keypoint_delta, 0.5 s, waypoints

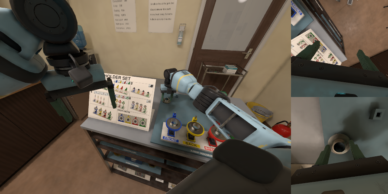R 167 463 607, 0 100 -1, 100 0 -1, 55. L -154 197 206, 0 100 0, -89 0 -45, 110. Base. Camera 1358, 0 59 81, 100 0 0

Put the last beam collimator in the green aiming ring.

R500500500525500500476500500 L500500500
